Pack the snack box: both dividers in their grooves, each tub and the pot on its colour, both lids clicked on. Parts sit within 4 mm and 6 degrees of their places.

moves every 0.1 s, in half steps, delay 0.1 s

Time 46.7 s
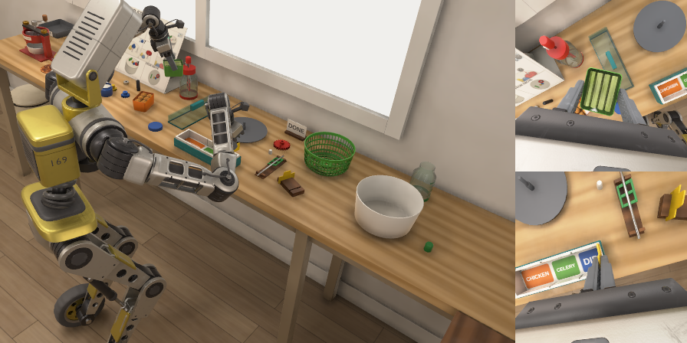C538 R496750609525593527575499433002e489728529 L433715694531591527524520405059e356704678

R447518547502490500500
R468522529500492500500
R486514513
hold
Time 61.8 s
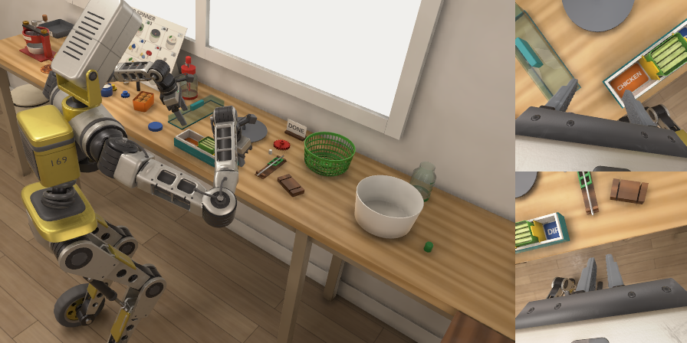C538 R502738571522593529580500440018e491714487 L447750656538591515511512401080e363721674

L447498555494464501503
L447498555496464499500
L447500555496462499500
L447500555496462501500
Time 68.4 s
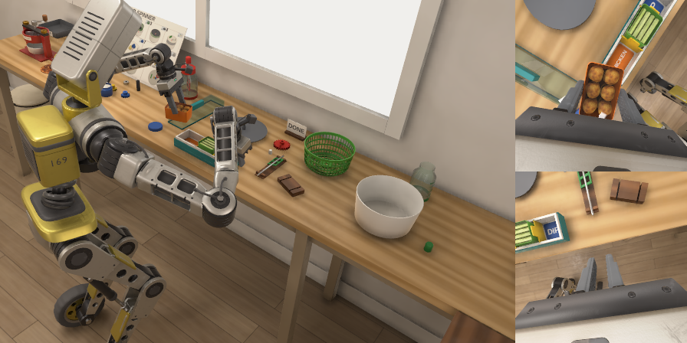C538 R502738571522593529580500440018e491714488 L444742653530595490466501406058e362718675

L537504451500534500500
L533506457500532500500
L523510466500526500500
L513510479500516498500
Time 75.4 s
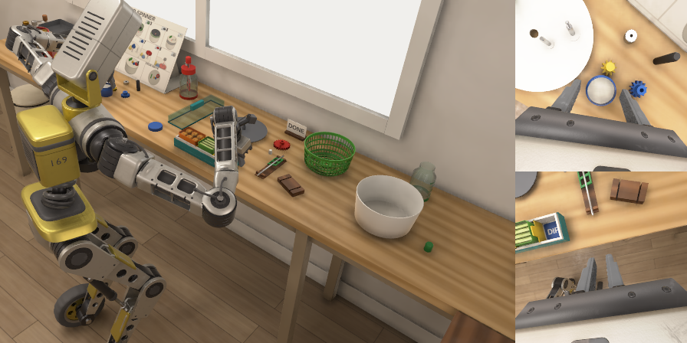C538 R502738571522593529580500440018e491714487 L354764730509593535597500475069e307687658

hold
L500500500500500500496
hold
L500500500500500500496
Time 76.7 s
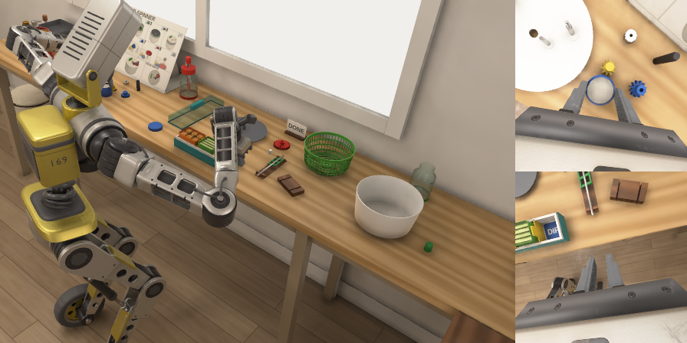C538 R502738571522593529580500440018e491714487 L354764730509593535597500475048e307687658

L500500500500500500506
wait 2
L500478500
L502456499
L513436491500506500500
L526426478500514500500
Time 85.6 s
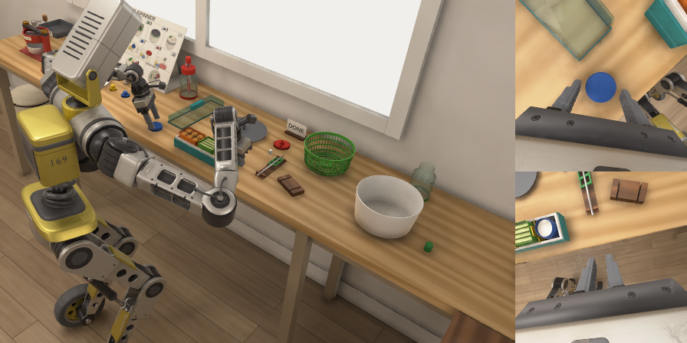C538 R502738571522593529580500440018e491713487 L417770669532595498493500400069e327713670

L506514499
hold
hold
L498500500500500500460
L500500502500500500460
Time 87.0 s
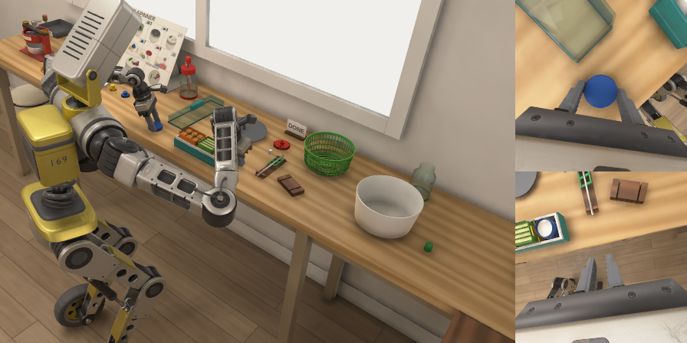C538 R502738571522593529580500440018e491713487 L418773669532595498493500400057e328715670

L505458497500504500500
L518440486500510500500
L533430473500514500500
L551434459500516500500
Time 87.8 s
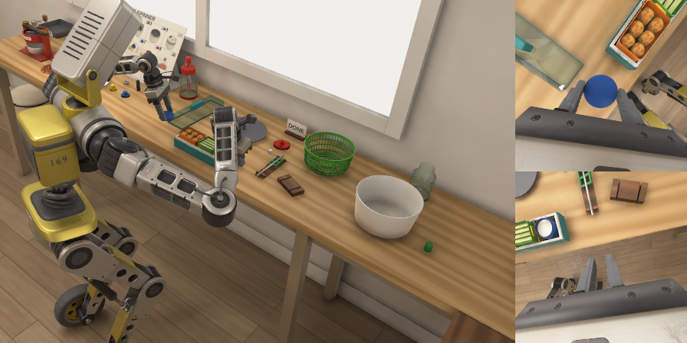C538 R502738571522593529580500440018e491713487 L433752657531595493476500403057e348721674

L581486440500516500500
L579490437500516500500
L579492437500518498500
L579494439500518498500
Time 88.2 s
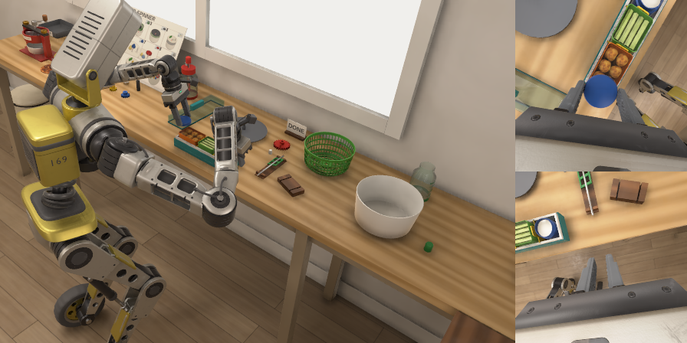C538 R502738571522593529580500440018e491713487 L451749644529595488463500407057e372724672

L579496439500516500500
L579498437500516500500
L579498437500518498500
L576502441500518498500
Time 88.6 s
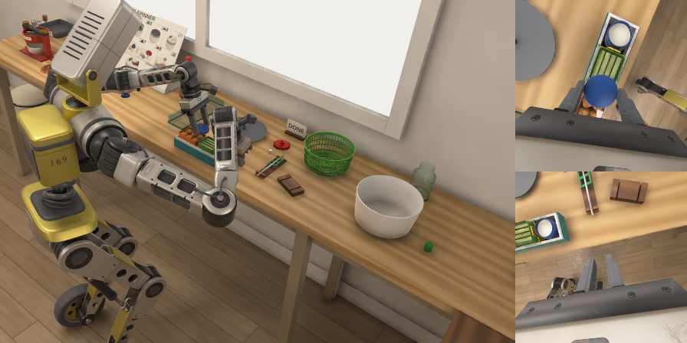C538 R502738571522593529580500440018e491713487 L469748630527595485451500413057e392723664

L571504447500514498500
L553508461500510498500
L531512475500508500500
L515508489
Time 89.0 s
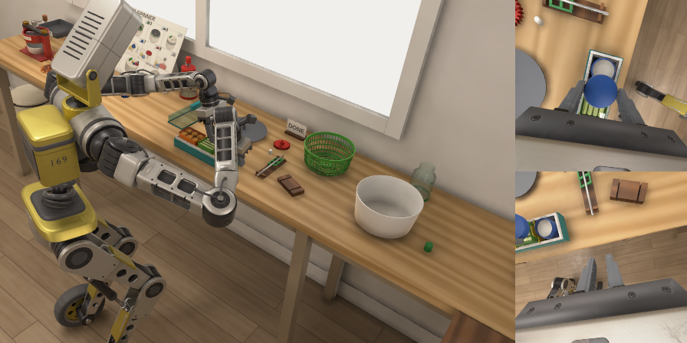C538 R502738570522593529580500440018e491713487 L484749618526595483442501419057e407720654

hold
L500500500
hold
L500502498
L508512492498500500500
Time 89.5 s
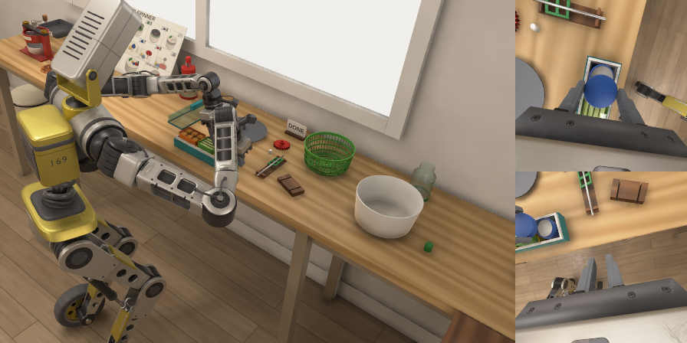C538 R502738571522593529580500440018e491713487 L486750617525595482440501420057e408720653

L518522486
L520528484499502498500
L515528487
L508528494
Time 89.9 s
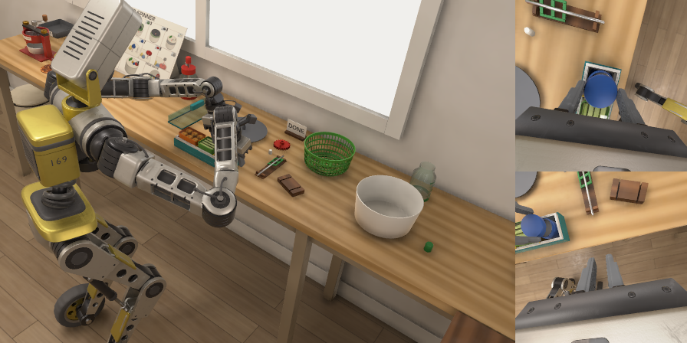C538 R502738570522593529580500440018e491713487 L489754614526595481440500420057e410721650

L502526499
L500524500
L500524502
L500528502
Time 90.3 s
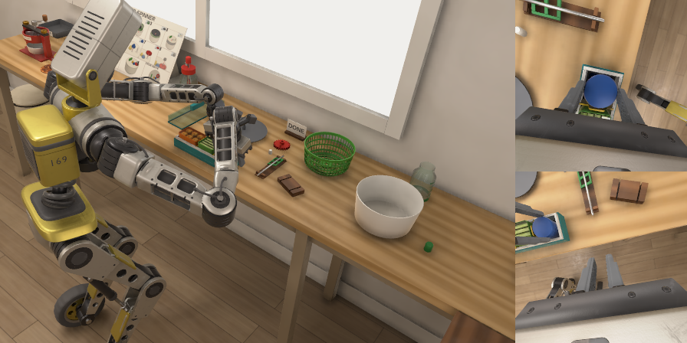C538 R502738571522593529580500440018e491713487 L490759613526594480439500420057e410724649

L498536501
L500536502
hold
hold
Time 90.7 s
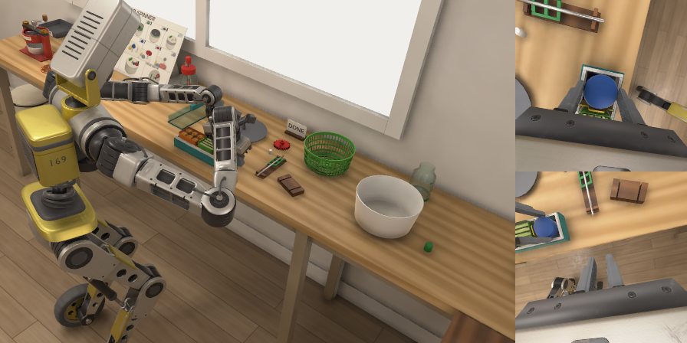C538 R501738570522593529580500440018e491713487 L490760613528594480439501421058e409725650

L498528501501498504500
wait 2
L498516501
L498506501
L498504501
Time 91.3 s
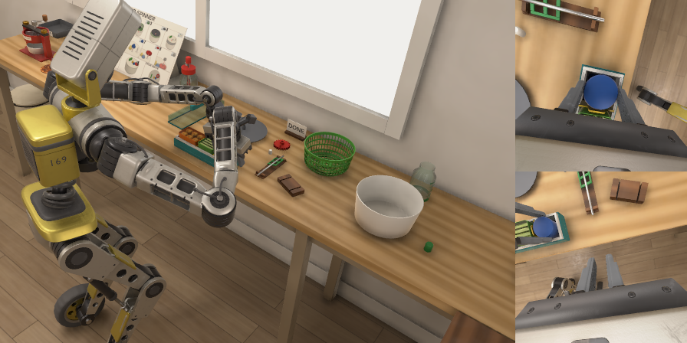C538 R502738570522593529580500440018e491713487 L490761613528594480439501420057e409725650

L498504501501500502515
hold
hold
L500498500500498502500
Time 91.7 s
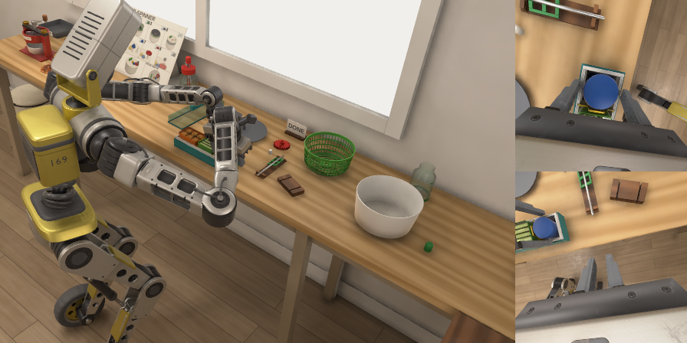C538 R502738571522593529580500440018e491713487 L490761613527594481439501420072e409725649

L500496500
L502484500
L500472500
L500470500
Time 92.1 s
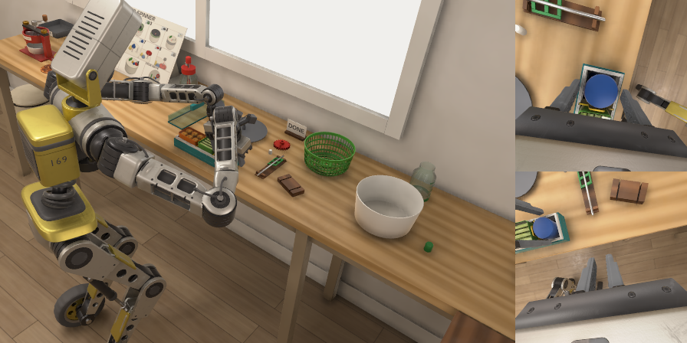C538 R502738571522593529580500440018e491713487 L490759614526594481440500420072e410724649

L500474500
L500484500
hold
hold
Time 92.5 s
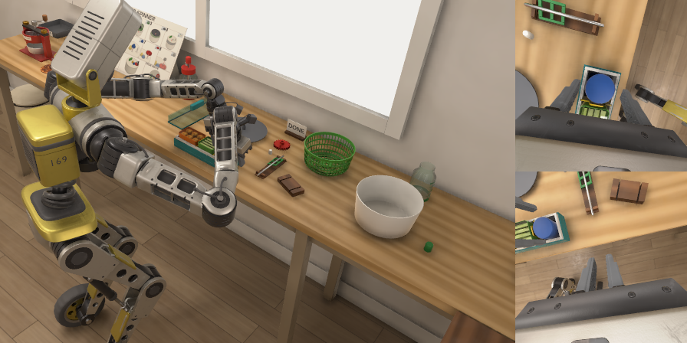C538 R502738571522593529580500440018e491713487 L490754614526595481440500420072e411721650

L500500500500500500460
L500500500500500500460
L500500500500500500460
L500500500500500500481
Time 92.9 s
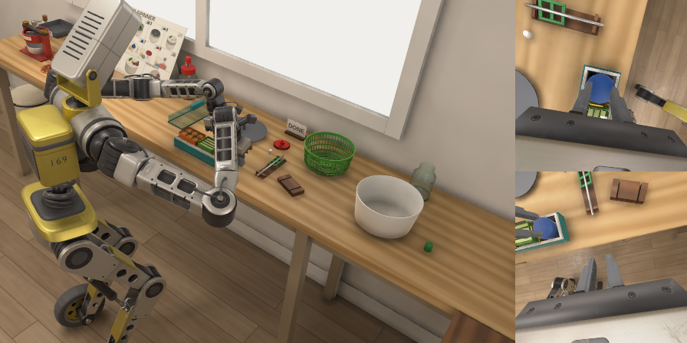C538 R502738571522593529580500440018e491713487 L490754614526595480440500420019e411721650

hold
hold
L500502498
L505510497
L510518494
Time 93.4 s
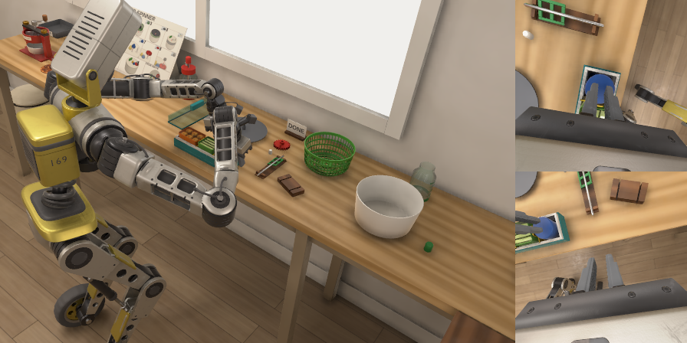C538 R502738571522593529580500440018e491713487 L490754613526594480440500420013e411721650

L507522496
L502522499
L500526500
L500534500
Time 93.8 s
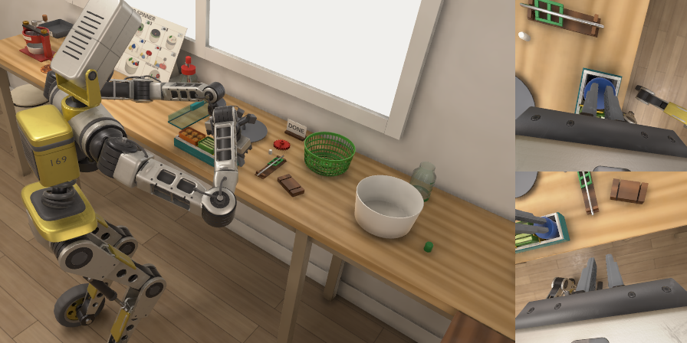C538 R502738570522593529580500440018e491713487 L491757613527594480440501420013e411722648

hold
hold
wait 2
L500516502
L497500503
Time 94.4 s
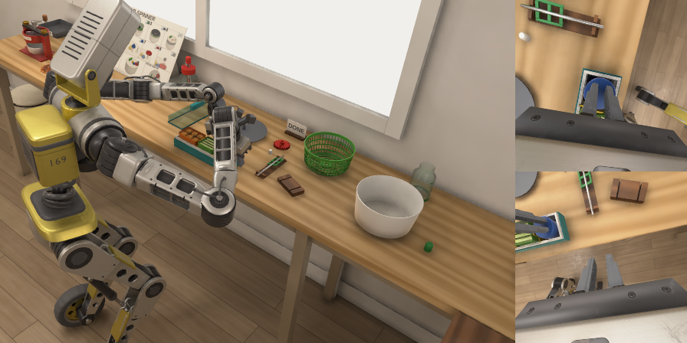C538 R501738570522593529580500440018e491713487 L491757613527594480440501420013e411722649

L492484515500492502500
L486470532500480500503
L479470551500472498500e474500529
L474482564500466498508
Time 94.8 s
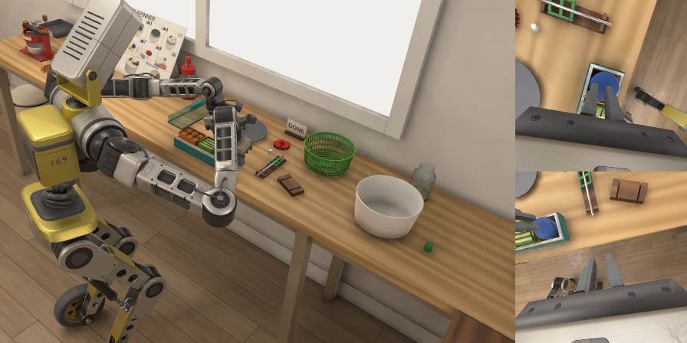C538 R502738570522593529580500440018e491713487 L489753617528594483448500414013e410721651

L473490569500464500500
L470494571500464500513
L470496571500464500500
L470496571500464500505
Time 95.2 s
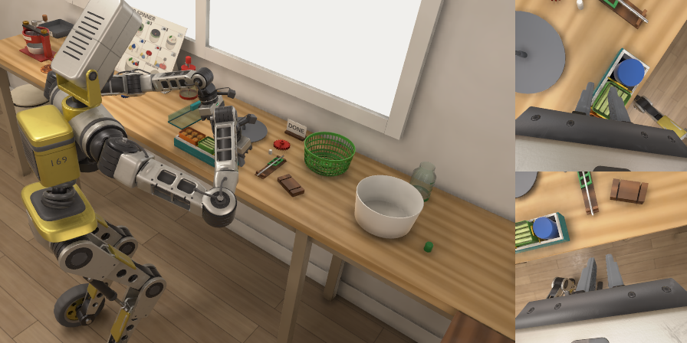C538 R502738571522593529580500440018e491713487 L483751633532594491474500404026e401722659

L471496569500464500500
L471498569500462500505
L468498570502462499500
L468498570502464499505
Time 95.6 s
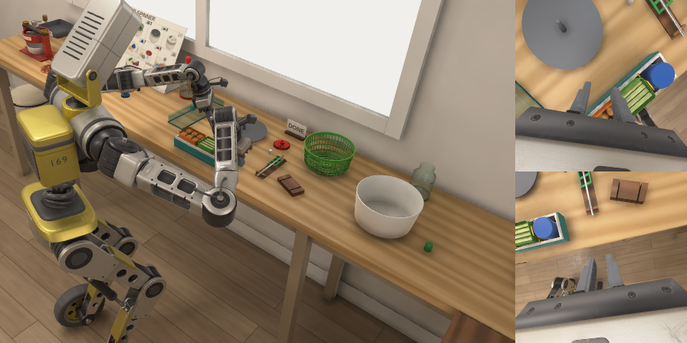C538 R502738571522593529580500440018e491713487 L476750648534594501502500400036e392722665

L470498571500464500500
L470498571500464500505
L468500570500464500500
L468500570500464500500
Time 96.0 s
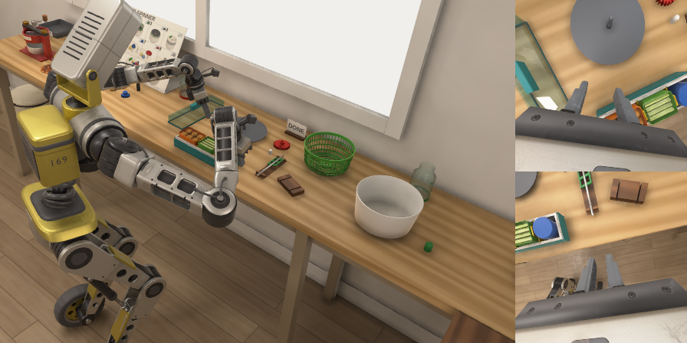C538 R502738571522593529580500440018e491713487 L469749664533594511530501405046e384721669

L468500572500464500500
L466502570500464500500
L466502570500462498500
L468502570500462498500
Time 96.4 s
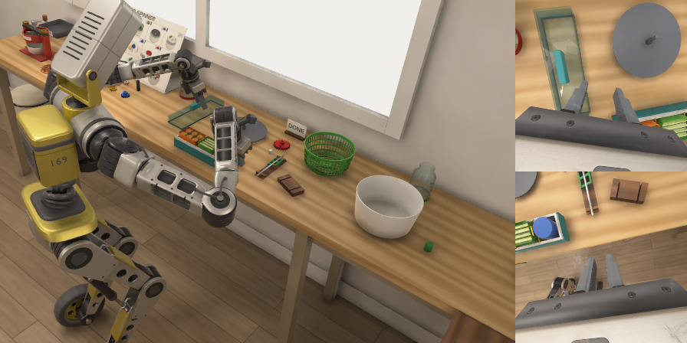C538 R502738571522593529580500440018e491713487 L461750680529594520556500417046e378721672

L469506567500466500500
L471508561502468500500
L478510546502474500500
L487512528500484500500
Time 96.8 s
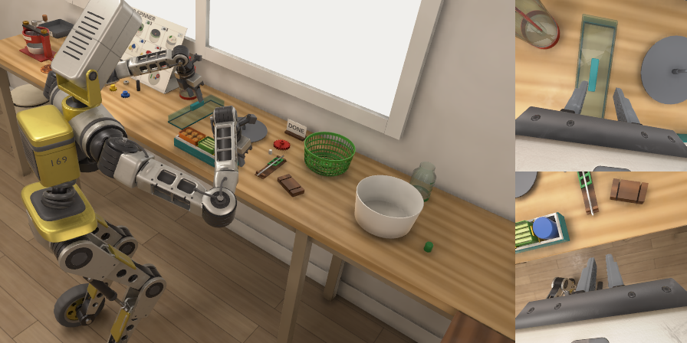C538 R502738571522593529580500440018e491713487 L454751694523593527575500434046e373720673

L493508513500492500500
hold
hold
hold
L505518505500500500492
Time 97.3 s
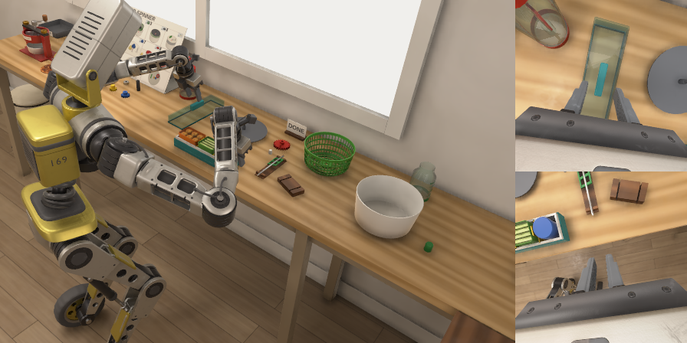C538 R502738571522593529580500440018e491713487 L453752697522593528579500438046e372720673

L510536511500500500484
L509542513
L509538513500500500497
L508532510
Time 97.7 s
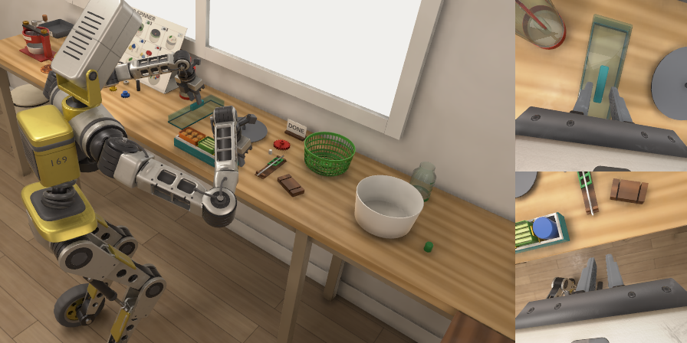C538 R502738571522593529580500440018e491714487 L455758699522594528579500439030e373722672

L504526507
L503514503
L502504500
hold
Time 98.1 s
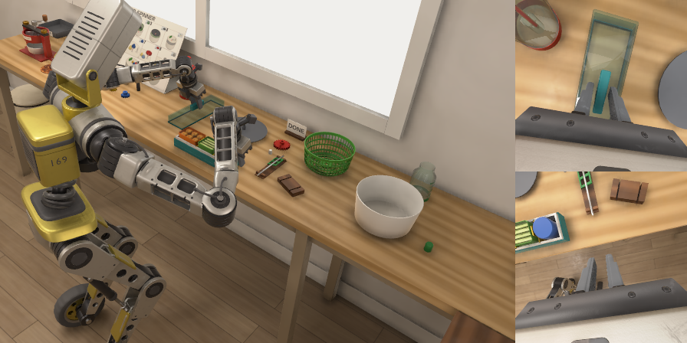C538 R502738571522593529580500440018e491714487 L456764700522594528579500439027e374724671

L500500500500500500473
hold
hold
hold
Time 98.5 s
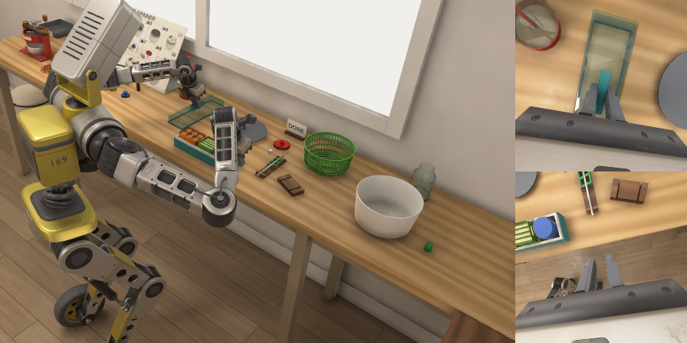C538 R502738571522593529580500440018e491714487 L456764700522594528579500439015e374724671

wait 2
L500482500500506500500
L501464496500512500500
L505448487500522500500
L509442473500532500500
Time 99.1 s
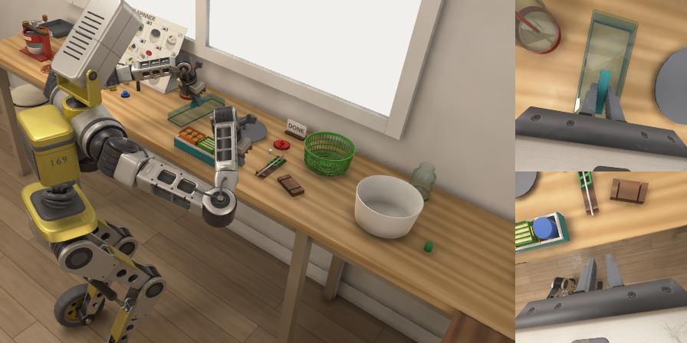C538 R502738571522593529580500440018e491714487 L456760700523594527576500435015e374723672

L512444460500536500500e503488503
L515452446500536500500
L520462437500538500500
L519470433500538500500
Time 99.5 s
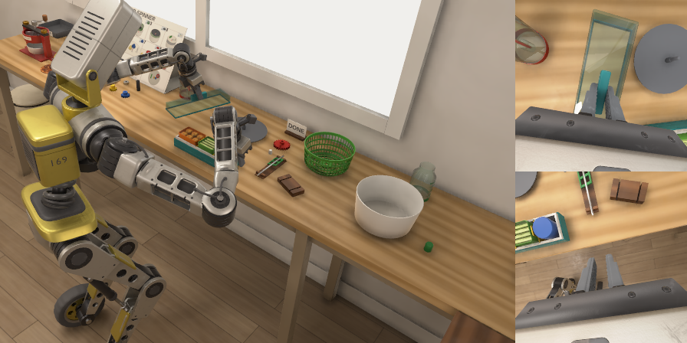C538 R502738571522593529580500440018e491714487 L459748691529593520557500418015e374719673

L519478431498538500500
L520484429498538500500
L520488429500536500500
L520492429500536500500
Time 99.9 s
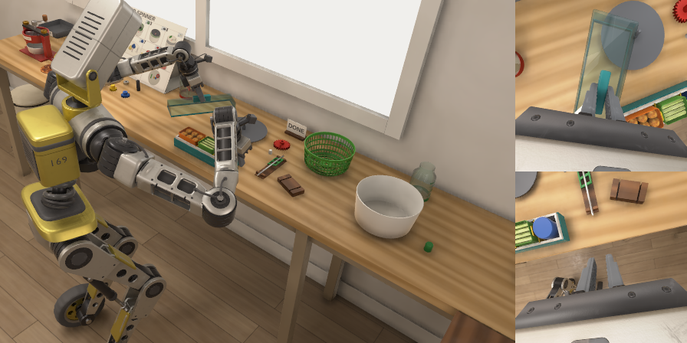C538 R502738571522593529580500440018e491714487 L463743676534593510530500405015e377718672

L520494427500538500500
L520494427500538500500
L521494425498538500500
L518496426498538500500
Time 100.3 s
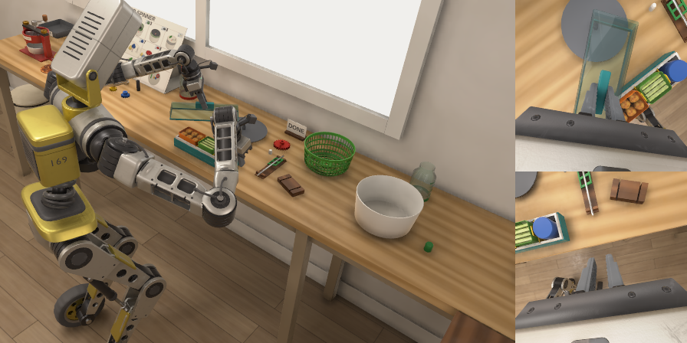C538 R502738571522593529580500440018e491714487 L468742660535594501501500400015e383719670

L518498428500538500500
L518498428500536500500
L518500426498536500500
L518502426498538500500
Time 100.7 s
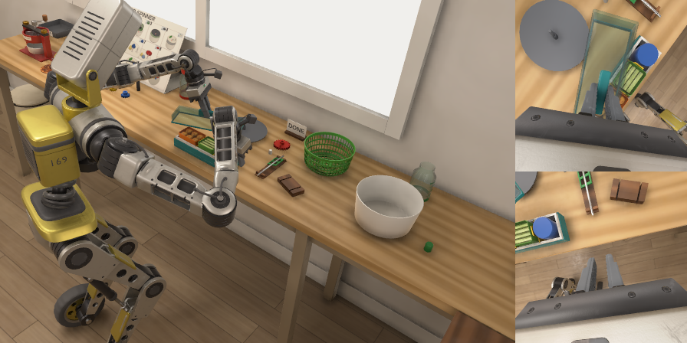C538 R502738571522593529580500440018e491714487 L472741643534594490473500404015e390719667

L517504430500536500500
L516504436500534498500
L512508451500526498500
L507512471500518500500
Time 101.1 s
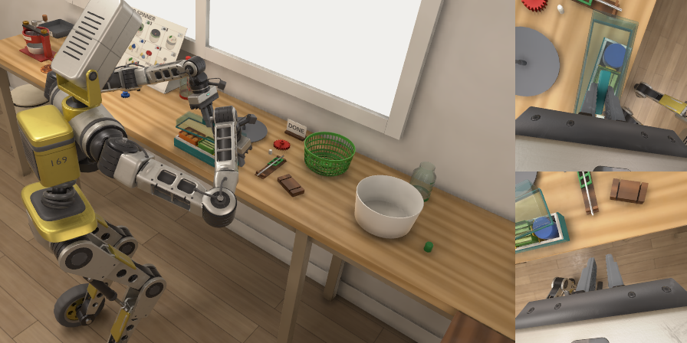C538 R502738571522593529580500440018e491714487 L476742628530593481447500415015e397719663

L501508486
hold
hold
hold
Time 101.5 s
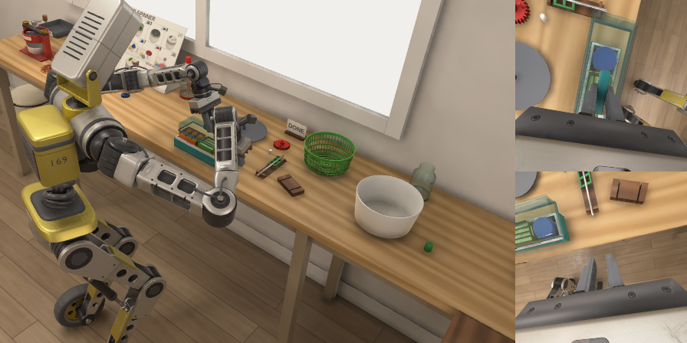C538 R502738571522593529580500440018e491714487 L477744623529593479440500420015e399720661

L491514510
L482526516
L479532518
L484532515
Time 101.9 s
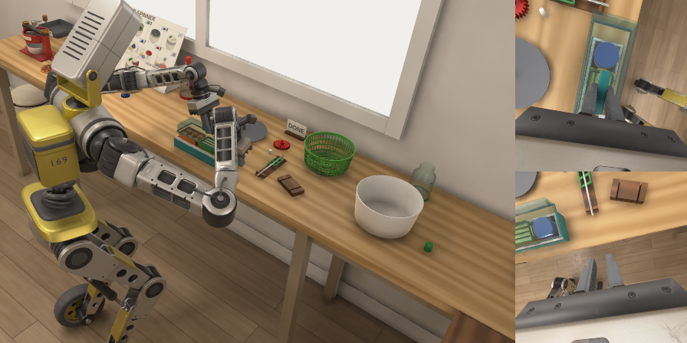C538 R502738571522593529580500440018e491714487 L475746625529593479440500420015e397721662

L490532508500502502500
L496530501
L500528500
L500524502
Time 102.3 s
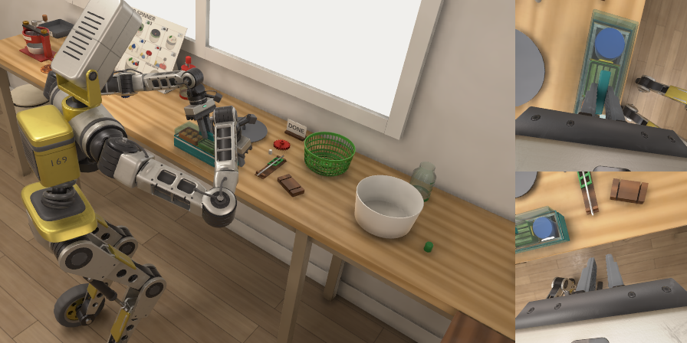C538 R502738571522593529580500440018e491714487 L472754627528594478440499420015e393725663

L500530502
L500538502
L500538502
L500536502
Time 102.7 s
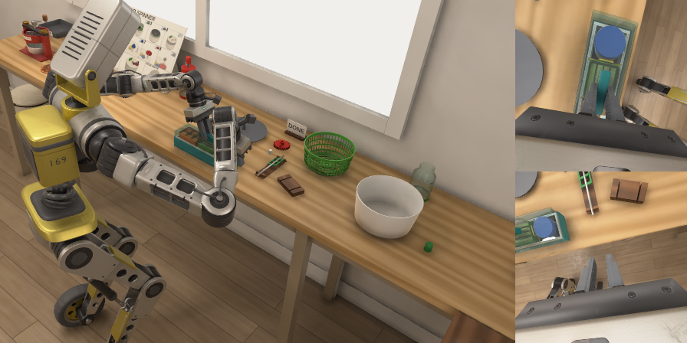C538 R501738570522593529580500440018e491713487 L472755627529593478440500420015e392726663

L500522502e499514494
L500508502
L500494502
L501482502
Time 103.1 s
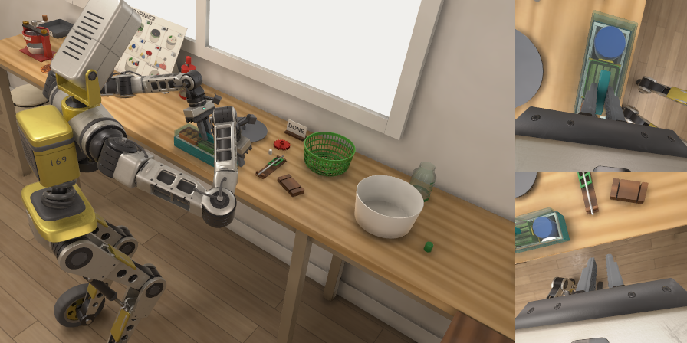C538 R502738570522593529580500440018e491714487 L472755627530593478440500420015e392727663

L500480502
hold
hold
hold
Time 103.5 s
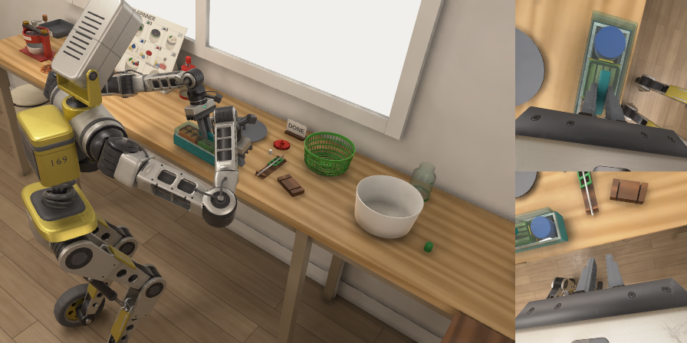C538 R502738571522593529580500440018e491713487 L472753627527594478440499420015e393725663

hold
hold
L500500500
L500506500
L500508500
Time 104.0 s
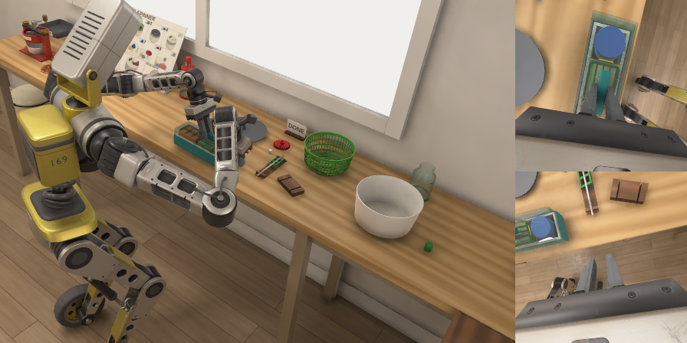C538 R502738571522593529580500440018e491713487 L472753627528594478440499420015e393725663

L500506500500500500519
L498504500
L498504500
hold
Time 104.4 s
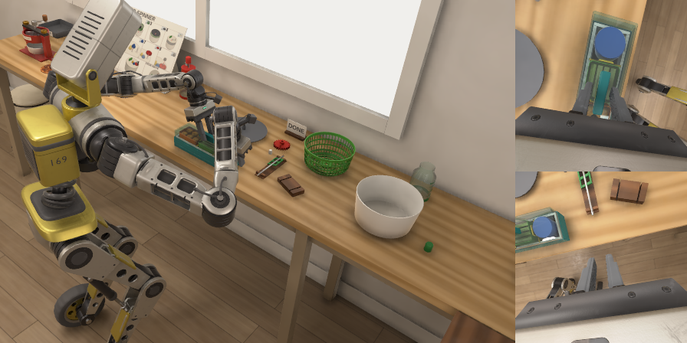C538 R502738571522593529580500440018e491713487 L473754627529593478440500420034e393726663

L498500500
L500486500
L500470500
L498458500500500500503
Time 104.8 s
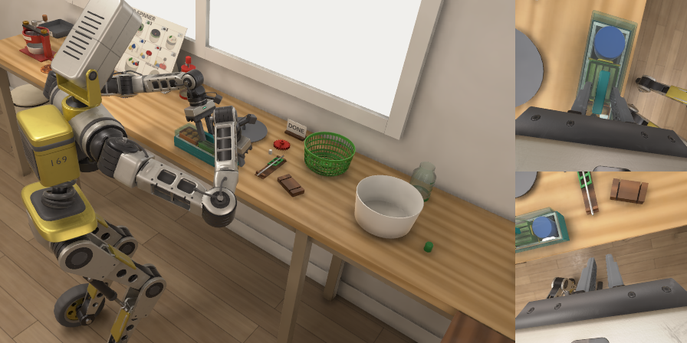C538 R502738571522593529580500440018e491713487 L472753627528594478440499420034e393725663

L496448499500500500531
L488434497
L477424494500500500515
L465426493
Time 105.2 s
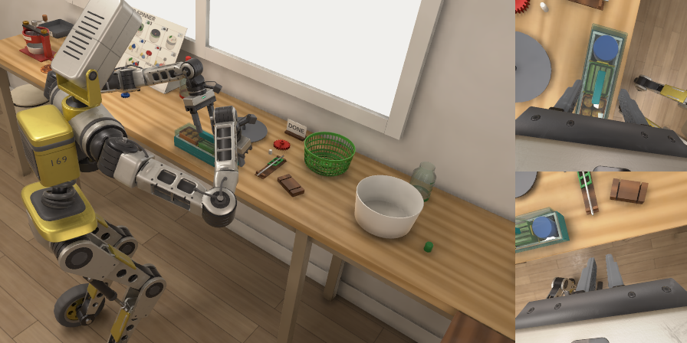C538 R502738571522593529580500440018e491713487 L471742627528594478440499420065e395720664

L459436492
L465454493e483466519
L475474494e484470517
L486488497e492490506
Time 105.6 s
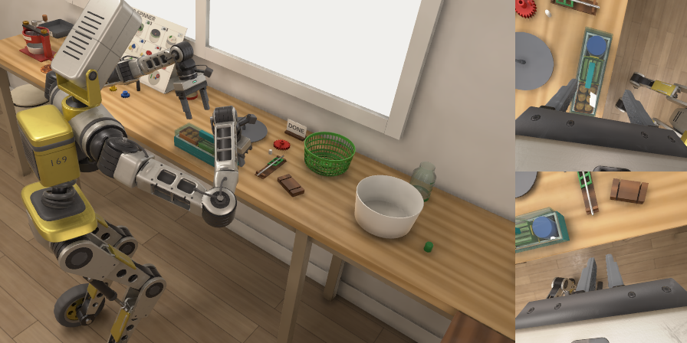C538 R502738571522593529580500440018e491713487 L463728625528593478440500420080e393712667

Le498500501
L500502500
hold
hold
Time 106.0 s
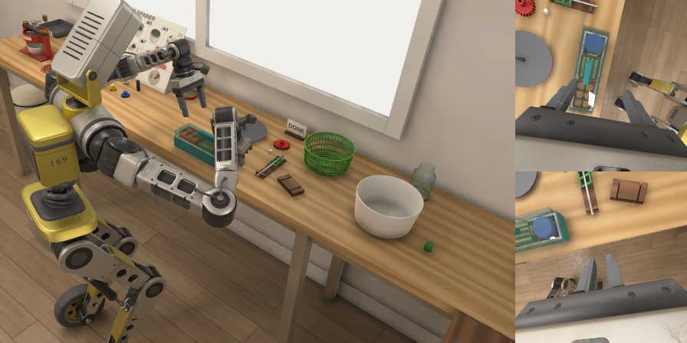C538 R502738571522593529580500440018e491714487 L461726625528593478440500420080e392711668

hold
hold
hold
hold
